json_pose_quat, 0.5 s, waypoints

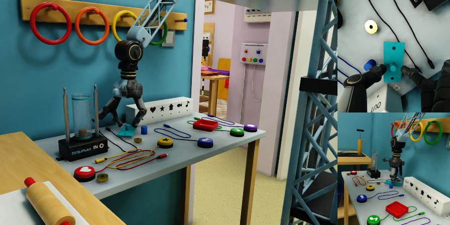R 613 104 48, 2 2 -100, 79 61 3, 36, tips 0 -31 176, 30 122 159, 0 29 178, -30 117 164. Camera -216 812 370, 63 -73 -25, -75 -66 3
{"arm": {"position": [0.613, 0.104, 0.048], "rotation": [0.007, 0.439, 0.898, 0.014], "gripper": 0.036, "thumb": [0.000, -0.031, 0.176], "index": [0.030, 0.122, 0.159], "middle": [0.000, 0.029, 0.178], "ring": [-0.030, 0.117, 0.164]}}

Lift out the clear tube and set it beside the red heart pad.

{"arm": {"position": [0.598, 0.161, 0.131], "rotation": [0.005, 0.475, 0.880, 0.012], "gripper": 0.077, "thumb": [0.000, -0.053, 0.176], "index": [0.030, 0.126, 0.156], "middle": [0.000, 0.051, 0.178], "ring": [-0.030, 0.124, 0.157]}}
